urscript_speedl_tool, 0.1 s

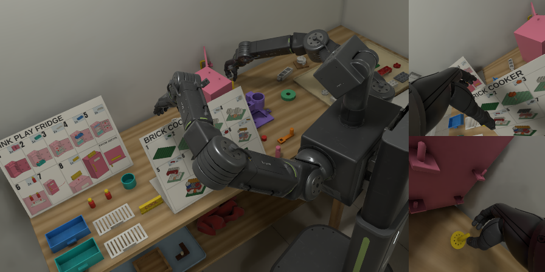R 9 1099 1468, -1 100 0, -54 0 84, 24, tips 13 21 105, 20 58 105, 5 57 105, -9 34 55, -18 33 50. L -182 838 943, 0 100 0, 74 0 -68, 81, tips 13 10 103, 18 -89 104, 3 -90 105, -11 -90 102, -24 -88 86. Base. Camera 1178, -7 70 71, 99 10 0

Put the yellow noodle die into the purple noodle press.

speedl(in_tool([-0.001, -0.006, 0.059, 0.01, -0.04, 0.00]), a=5) # right
rq_move(178) # right
set_thumb([0.000, 0.000, 0.000]) # right
set_index([0.000, 0.000, 0.000]) # right
set_middle([0.000, 0.000, 0.000]) # right
set_ring([0.000, 0.000, 0.000]) # right
set_little([0.000, 0.000, 0.000]) # right
speedl(in_tool([0.000, 0.000, 0.000, 0.00, 0.00, 0.00]), a=5) # left
rq_move(0) # left
set_thumb([0.000, 0.000, 0.000]) # left
set_index([0.000, 0.000, 0.000]) # left
set_middle([0.000, 0.000, 0.000]) # left
set_ring([0.000, 0.000, 0.000]) # left
set_little([0.000, 0.000, 0.000]) # left
set_base([0.000, 0.000, 0.00])
